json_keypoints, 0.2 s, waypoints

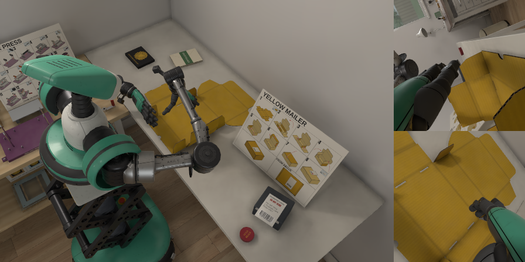R 406 -27 999, -40 -10 -91, 89 21 -41, 96, tips 15 -37 106, 21 130 107, 4 130 108, -12 131 104, -31 125 83. L 387 97 913, 80 -49 -33, 52 85 0, 29, tips 56 -104 74, 27 -143 97, 4 -153 102, -18 -145 98, -40 -123 85. Base. Camera -62 -837 2061, 35 50 -79, 81 -58 -1
{"right": {"points": [454.0, -15.1, 1108.6, 354.5, -38.9, 1023.3, 457.2, -14.2, 975.4], "thumb": [15.3, -36.7, 106.0], "index": [20.8, 130.3, 106.6], "middle": [4.4, 130.4, 108.4], "ring": [-12.3, 131.1, 104.2], "little": [-30.8, 125.4, 82.9]}, "left": {"points": [290.9, 156.5, 952.7, 400.1, 118.3, 912.5, 374.3, 76.2, 912.5], "thumb": [55.5, -103.8, 74.2], "index": [26.7, -143.4, 96.7], "middle": [3.8, -153.0, 102.0], "ring": [-17.5, -144.5, 97.9], "little": [-40.3, -122.8, 84.9]}, "base": [0.0, 0.0, 0.000]}

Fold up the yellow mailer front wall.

{"right": {"points": [453.7, -15.0, 1108.4, 354.1, -38.8, 1023.0, 456.8, -14.2, 975.1], "thumb": [15.3, -36.9, 105.8], "index": [20.7, 130.1, 106.7], "middle": [4.4, 130.2, 108.5], "ring": [-12.2, 131.2, 104.1], "little": [-30.6, 124.7, 83.7]}, "left": {"points": [291.9, 165.5, 949.4, 402.6, 132.1, 909.2, 378.7, 89.0, 909.2], "thumb": [55.6, -103.8, 74.3], "index": [26.8, -144.1, 95.8], "middle": [3.9, -152.5, 102.5], "ring": [-17.7, -144.6, 98.3]}}
